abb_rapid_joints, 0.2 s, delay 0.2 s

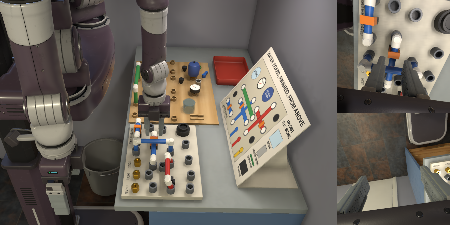R joints 80 3 35 137 -1 6 -79, 94 -381 247, 0 0 -100, 0 100 0, 94. L joints -47 40 36 102 -3 1 -41, 273 -38 105, 1 0 -100, 100 -2 1, 32. Torso joints 930. Base. Camera 278 -832 828, 4 77 -63, 100 -2 4
T_ROB_R: MoveAbsJ [80.1,2.9,34.7,136.6,-0.8,5.7,-79.2], vmax, fine, tool0;
T_ROB_R: g_MoveTo 94.0;
T_ROB_L: MoveAbsJ [-46.7,40.3,36.2,101.7,-3.4,1.2,-40.7], vmax, fine, tool0;
T_ROB_L: g_MoveTo 31.8;
Set_torso [930.2];
Set_base [0.0,0.0,0.0];

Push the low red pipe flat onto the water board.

T_ROB_R: MoveAbsJ [80.0,3.0,34.7,136.5,-0.8,5.8,-79.2], vmax, fine, tool0;
T_ROB_L: MoveAbsJ [-58.7,23.8,66.8,70.2,-40.7,16.9,6.9], vmax, fine, tool0;
Set_base [0.1,0.0,0.0];
